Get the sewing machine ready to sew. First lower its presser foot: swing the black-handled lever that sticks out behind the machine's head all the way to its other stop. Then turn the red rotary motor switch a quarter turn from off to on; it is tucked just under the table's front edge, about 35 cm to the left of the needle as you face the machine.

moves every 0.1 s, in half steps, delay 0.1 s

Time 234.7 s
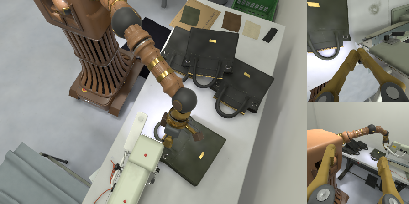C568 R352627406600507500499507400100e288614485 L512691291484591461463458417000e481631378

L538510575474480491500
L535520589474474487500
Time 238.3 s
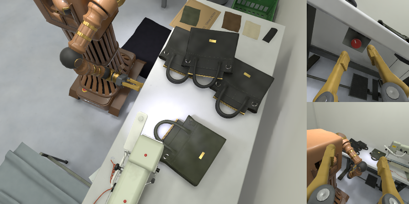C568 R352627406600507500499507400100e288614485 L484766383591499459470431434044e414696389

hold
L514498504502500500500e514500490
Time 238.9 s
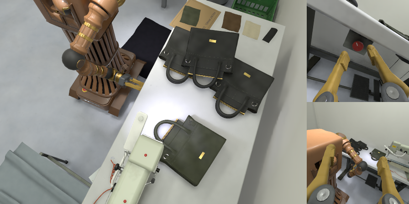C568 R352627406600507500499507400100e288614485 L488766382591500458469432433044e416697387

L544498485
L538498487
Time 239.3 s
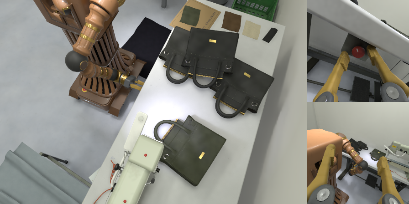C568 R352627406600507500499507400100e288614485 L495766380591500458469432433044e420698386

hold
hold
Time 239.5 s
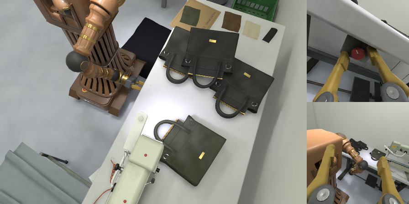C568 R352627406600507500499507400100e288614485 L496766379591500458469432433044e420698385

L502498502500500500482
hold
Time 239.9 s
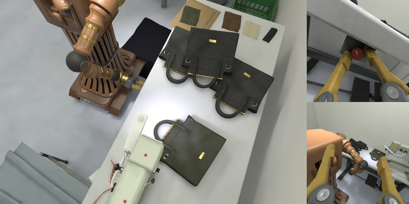C568 R352627406600507500499507400100e288614485 L497766379591500458469432433030e420698385

hold
hold
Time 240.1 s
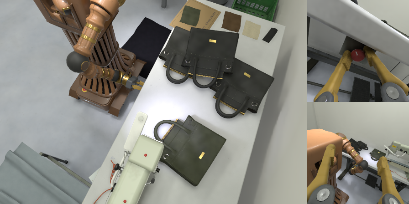C568 R352627406600507500499507400100e288614485 L497766378591500458469432433029e421698385

L492500508500500500496
hold
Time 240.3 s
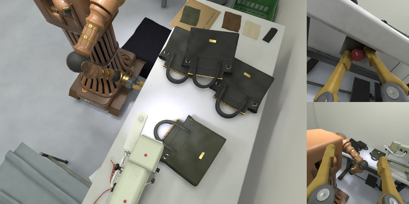C568 R352627406600507500499507400100e288614485 L497766378591500458469432433029e421698385

hold
hold
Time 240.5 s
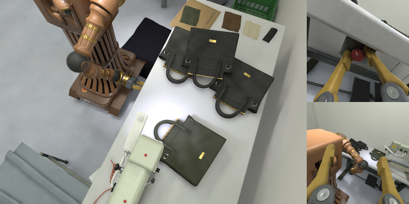C568 R352627406600507500499507400100e288614485 L497766378591500458469432433029e421698385

hold
L492500508528500489500
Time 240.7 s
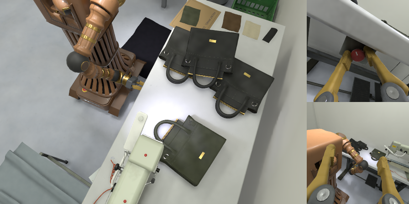C568 R352627406600507500499507400100e288614485 L497766378591500458469432433029e421698385

L492500508557500474500e506496494
L492500508589500459500e506496494
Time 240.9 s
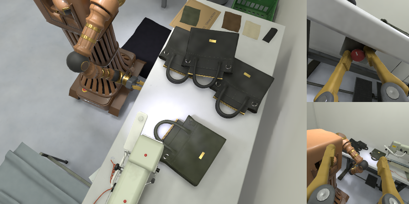C568 R352627406600507500499507400100e288614485 L497766378591500459467439428029e421698385

L492500508609500451500e508496494
L492500508619500447500e504496496
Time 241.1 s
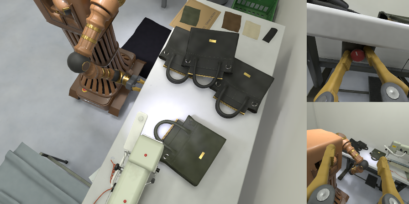C568 R352627406600507500499507400100e288614485 L497766378591500458461466415029e422698384

L492500508622500444500e504496496
L492500508618500445500e504498496
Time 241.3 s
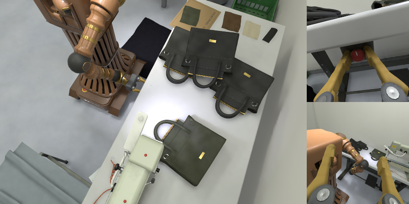C568 R352627406600507500499507400100e288614485 L497766378591500458459504409029e422697384

L492500508611500449500
L492500508593500457500
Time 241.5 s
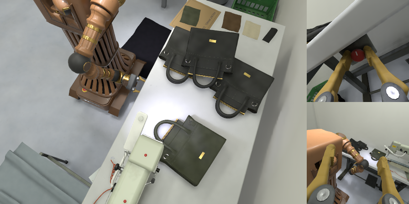C568 R352627406600507500499507400100e288614485 L497766378591500459463542417029e423697383

L492500508571500468500
L492500508543500481500
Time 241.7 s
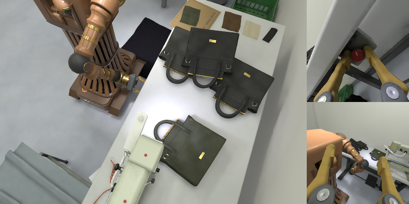C568 R352627406600507500499507400100e288614485 L497766378591500458469567432029e423698383

hold
hold
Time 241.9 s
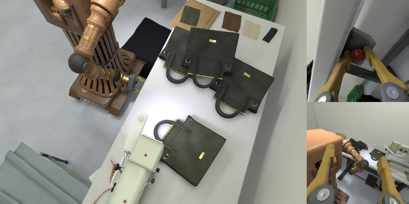C568 R352627406600507500499507400100e288614485 L497766378591499459474576441029e423698383

hold
hold
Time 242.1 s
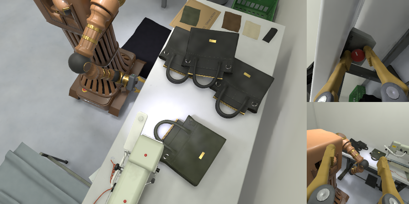C568 R352627406600507500499507400100e288614485 L497766378591499459474577441029e423698383

L492502508502500502512
hold
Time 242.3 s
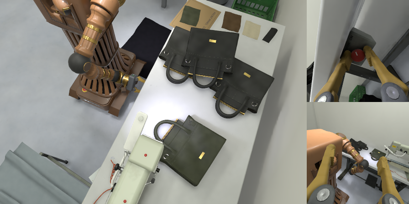C568 R352627406600507500499507400100e288614485 L497766378591499459474577442029e423698383

hold
hold
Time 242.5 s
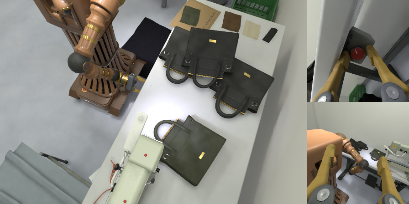C568 R352627407600507500499507400100e288614485 L496766379591500459474577442041e423698384

L492498506
L476498513
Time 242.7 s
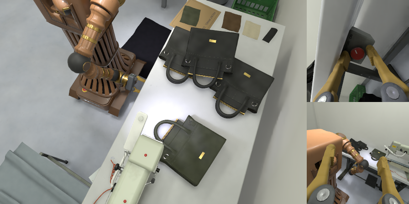C568 R352627406600507500499507400100e288614485 L496766379591500459474577442041e423698384

L453498523e480492509
L431500534e470492515
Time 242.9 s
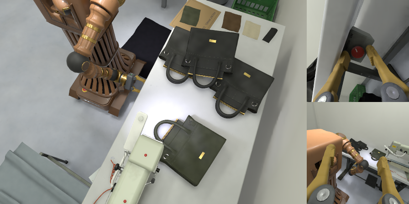C568 R352627406600507500499507400100e288614485 L494766380591500459474577442041e421697384

L423498538500500500530
L431498536
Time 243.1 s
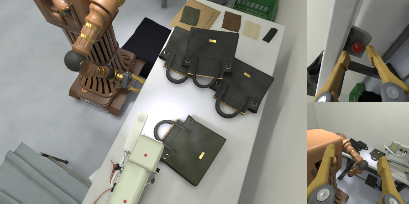C568 R352627406600507500499507400100e288614485 L487766383591500459473577442041e419697385

L453498525
L476500515
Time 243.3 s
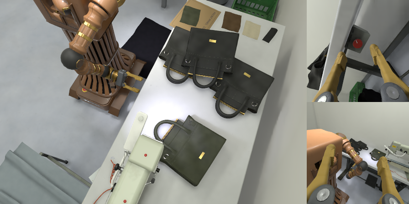C568 R352627406600507500499507400100e288614485 L481766386591501459473577442067e415696387

hold
hold
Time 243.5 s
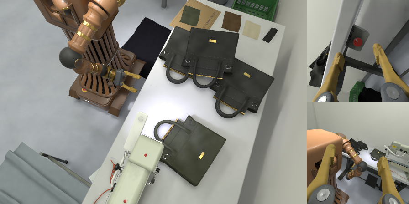C568 R352627406600507500499507400100e288614485 L479766387591500459474577442071e414696388

hold
hold
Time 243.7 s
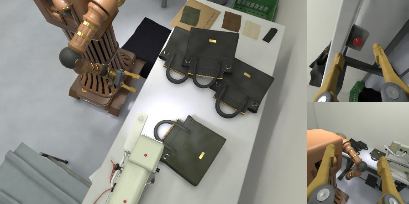C568 R352627406600507500499507400100e288614485 L479766387591500459474577442071e414696389

hold
hold
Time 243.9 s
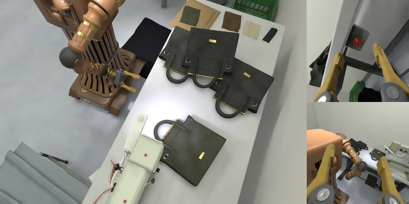C568 R352627406600507500499507400100e288614485 L479766387591500459474577442071e414696389

hold
hold
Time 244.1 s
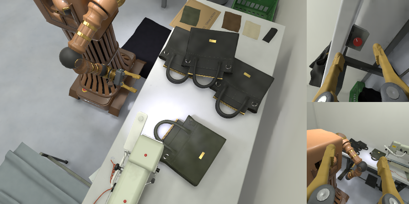C568 R352627406600507500499507400100e288614485 L479766387591500459474577442071e414696389

L502500500
hold
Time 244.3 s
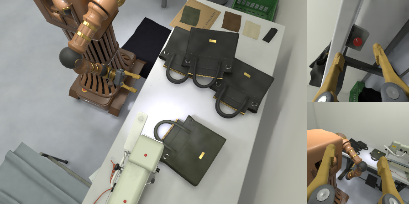C568 R352627406600507500499507400100e288614485 L479766387591500459474577442071e414696389

hold
hold
